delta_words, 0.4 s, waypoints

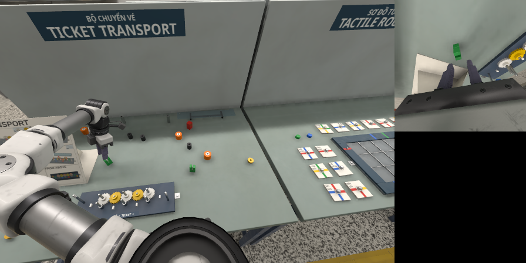R -422 570 406, -21 94 -26, 76 -1 -64, 32. Base. Camera 1469, 0 72 69, 100 0 0

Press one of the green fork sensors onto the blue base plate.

R down 4 away 1 tipaway 0 B500500500
